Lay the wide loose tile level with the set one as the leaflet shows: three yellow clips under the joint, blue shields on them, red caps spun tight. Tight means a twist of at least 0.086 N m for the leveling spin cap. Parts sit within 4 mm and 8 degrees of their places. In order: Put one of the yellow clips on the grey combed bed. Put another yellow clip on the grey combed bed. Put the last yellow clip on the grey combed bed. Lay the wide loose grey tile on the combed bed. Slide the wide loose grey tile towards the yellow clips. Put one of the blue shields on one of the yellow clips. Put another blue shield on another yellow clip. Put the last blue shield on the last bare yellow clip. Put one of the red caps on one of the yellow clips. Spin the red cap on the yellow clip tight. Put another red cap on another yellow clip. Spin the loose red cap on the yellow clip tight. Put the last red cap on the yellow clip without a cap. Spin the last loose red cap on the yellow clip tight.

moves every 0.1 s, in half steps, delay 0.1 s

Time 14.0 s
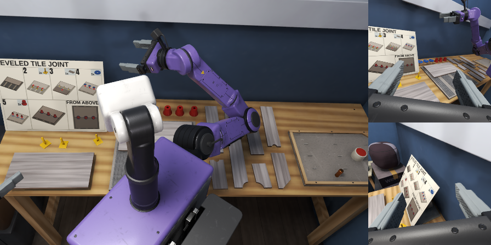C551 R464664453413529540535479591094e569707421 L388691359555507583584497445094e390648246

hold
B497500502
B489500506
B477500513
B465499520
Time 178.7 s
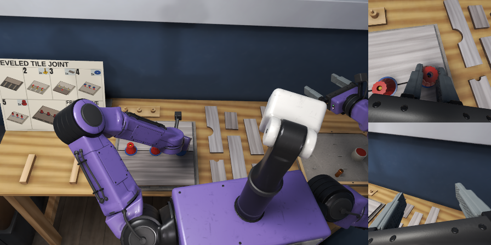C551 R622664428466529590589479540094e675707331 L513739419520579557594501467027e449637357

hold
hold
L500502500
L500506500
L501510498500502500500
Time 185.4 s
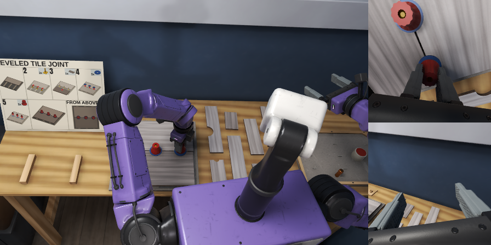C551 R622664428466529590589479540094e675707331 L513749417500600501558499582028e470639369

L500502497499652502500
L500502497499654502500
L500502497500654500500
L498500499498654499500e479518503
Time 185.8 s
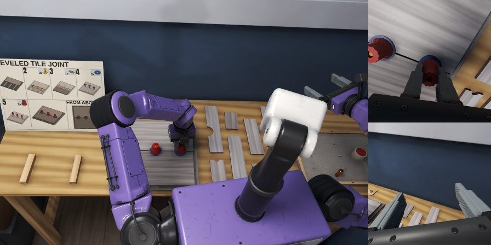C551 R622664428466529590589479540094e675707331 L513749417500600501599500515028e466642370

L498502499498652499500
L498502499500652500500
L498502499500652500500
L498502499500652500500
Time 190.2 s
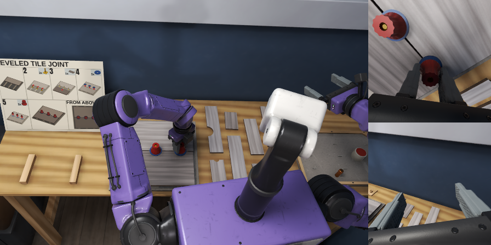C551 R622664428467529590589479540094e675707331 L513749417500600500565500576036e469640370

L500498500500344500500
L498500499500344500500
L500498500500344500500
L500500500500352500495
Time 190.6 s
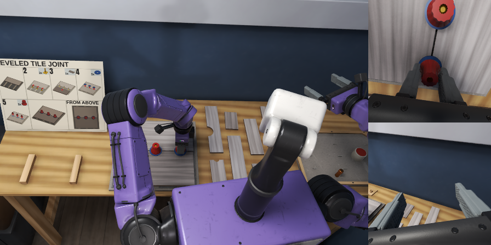C551 R622664428467529590589479540094e675707331 L513749417500600500488500599036e475637369

L500500500500392500500e536486494
L500500500500440500493
L497500500500478500500
L498500499500506500500
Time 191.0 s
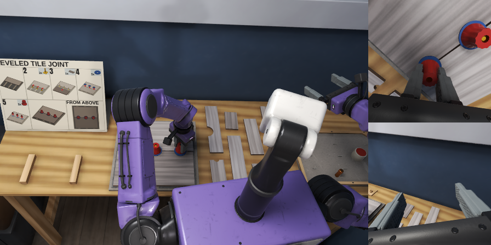C551 R622664428467529590589479540094e675707331 L513749417500600501430499572027e480634368

L498500499500548500500
L500500500500594500496
L500500500500630500500
L500500500500648500500e458520509
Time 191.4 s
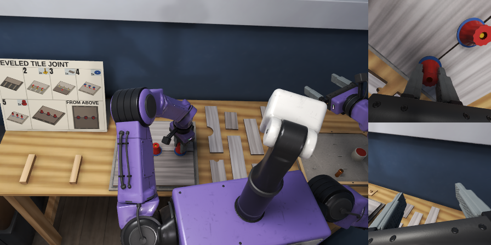C551 R622664428466529590589479540094e675707331 L513749417500600501443499582027e479635368

L500500500500652500500
L500500500500654500500
L498500499500654500500
L498500499500656500500e466522505
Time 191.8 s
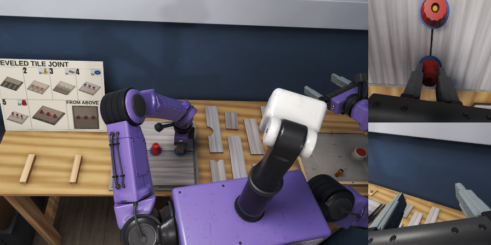C551 R622664428466529590589479540094e675707331 L513749417500600500518500598027e472638370

L498502499500656500500
L498500499500656500500
L498500499500654500500
L498500499500654500500e476520503
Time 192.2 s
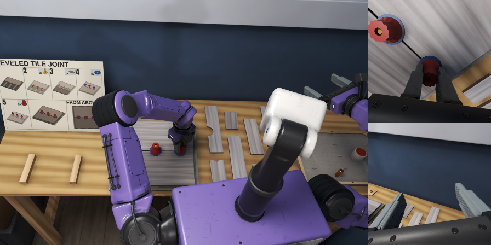C551 R622664428466529590589479540094e675707331 L513749417500600501585500553027e467641370

L498500499500654500500
L498500499500656500500
L498500499500656500500
L498500499500656500500e487514502
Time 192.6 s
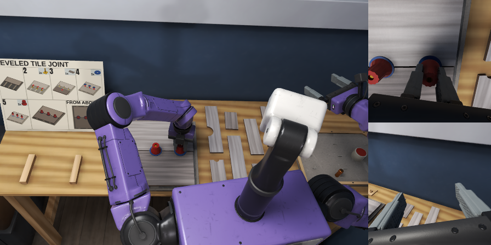C551 R622664428466529590589479540094e675707331 L513749417500600501597500474027e463644371

L498500499500654500500
L498500499500654500500
L498500499499654502500
L498500499499656502500
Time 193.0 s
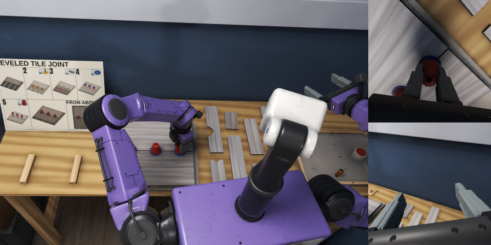C551 R622664428466529590589479540094e675707331 L513750417500600501546500411027e461647371

L498502499499656502500
L498502499498656499500e493510502
L498502499498656499500
L498502499498656499500
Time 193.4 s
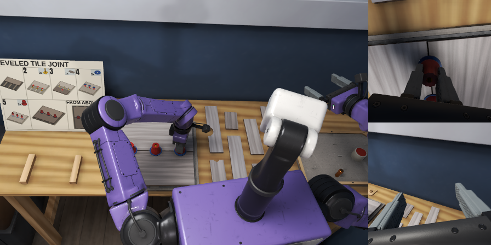C551 R622664428466529590589479540094e675707331 L513750417500600500466500406027e459649371

L498502499499656502500
L498502499499654502500
L498502499500654503500
L497500500500648500500
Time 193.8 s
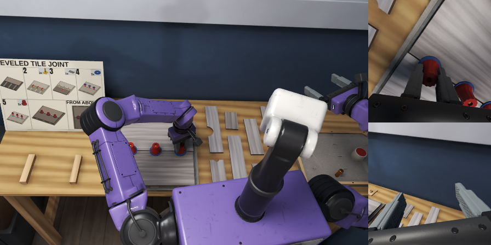C551 R622664428466529590589479540094e675707331 L513750417500600500408500461027e458650371

L497500500500610500500
Le503498500
hold
hold
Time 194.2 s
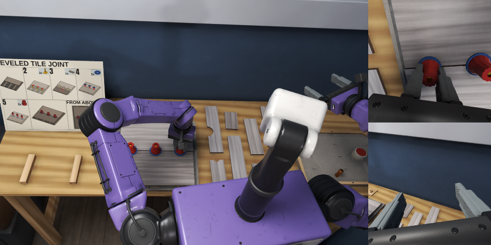C551 R622664428466529590589479540094e675707331 L513750417500600500403500525027e457652371

L498500499502502501500
hold
hold
hold
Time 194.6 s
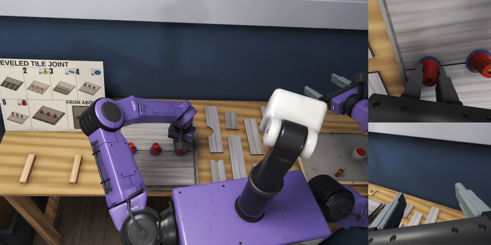C551 R622664428466529590589479540094e675707331 L513750417500600500404500528027e457651371

L499500502499454502515
L499500502499408502509
L500500500500368500500
L500500500500352500500
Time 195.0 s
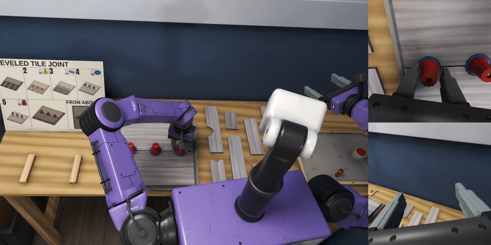C551 R622664428466529590589479540094e675707331 L513750417500600500401500512037e458651371

L501500498500346500500e507490498
L500500500500344500500
L500500500500344500500
L500498500500344500500
